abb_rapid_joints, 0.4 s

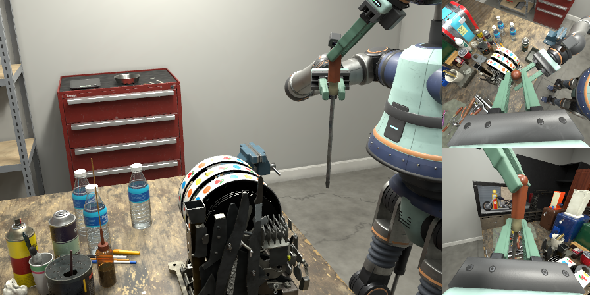R joints 80 -2 -66 86 -140 32 35, 489 260 1315, 43 90 -4, 90 -43 -1, 19. L joints 129 54 -85 75 -57 92 -20, 482 253 1395, 38 -53 -76, -82 -58 -1, 22. Torso joints 433. Camera 941 1044 1540, -25 -90 -35, -96 28 -2
T_ROB_R: MoveAbsJ [79.8,-1.7,-65.7,86.3,-140.2,31.6,34.7], vmax, fine, tool0;
T_ROB_R: g_MoveTo 19.4;
T_ROB_L: MoveAbsJ [128.8,53.9,-85.4,75.2,-57.2,92.1,-20.2], vmax, fine, tool0;
T_ROB_L: g_MoveTo 21.9;
Set_torso [433.4];

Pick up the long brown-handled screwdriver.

T_ROB_R: MoveAbsJ [79.8,-1.7,-65.7,86.3,-140.2,31.7,34.7], vmax, fine, tool0;
T_ROB_R: g_MoveTo 0.1;
T_ROB_L: MoveAbsJ [128.8,54.0,-85.4,75.5,-57.2,92.1,-20.1], vmax, fine, tool0;
T_ROB_L: g_MoveTo 40.3;
